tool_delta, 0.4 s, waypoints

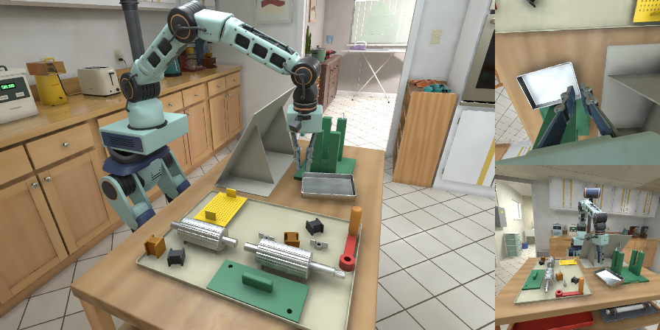R 160 391 790, 5 99 12, -98 2 20, 15. Base. Camera 487, -1 44 90, 100 3 0

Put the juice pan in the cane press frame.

R508498564500501499500 B500500500
